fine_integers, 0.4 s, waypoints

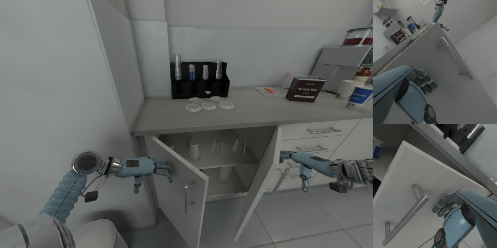R 709 -82 765, -3 -3 -100, 67 74 -4, 108, tips 16 23 126, 24 155 128, 6 155 127, -11 156 122, -28 156 103. L 339 339 754, 3 -2 -100, -85 52 -4, 108, tips 16 -23 126, 25 -155 127, 7 -155 127, -11 -156 123, -27 -155 104. Camera 178 55 1210, 68 52 -51, 61 -80 0
70891,-8211,76451,-11203,-29163,630,10800,1610,2280,12634,2438,15468,12757,649,15512,12729,-1136,15584,12245,-2799,15587,10298,33946,33894,75372,-15323,27258,-570,10800,1610,-2279,12632,2488,-15523,12732,650,-15514,12729,-1124,-15568,12252,-2683,-15462,10397

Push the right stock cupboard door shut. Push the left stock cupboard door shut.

71036,-1599,76081,-10669,-29297,1003,10800,1608,2282,12634,2493,15526,12730,655,15507,12731,-1141,15580,12247,-2805,15589,10297,40597,31535,75280,-19055,24715,-418,10800,1609,-2279,12632,2491,-15524,12731,654,-15512,12730,-1136,-15584,12245,-2796,-15577,10307
